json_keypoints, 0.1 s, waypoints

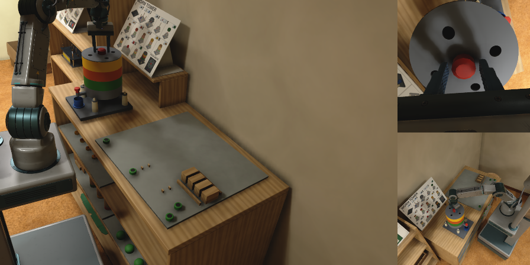R 433 433 293, 0 0 -100, -97 23 0, 48. Camera 21 -1099 942, 45 69 -57, 87 -48 11
{"arm": {"points": [432.5, 432.6, 413.1, 466.0, 424.8, 293.2, 399.5, 440.5, 293.0]}}

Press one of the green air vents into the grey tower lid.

{"arm": {"points": [429.7, 422.9, 446.3, 463.3, 415.1, 326.4, 396.7, 431.0, 326.2]}}
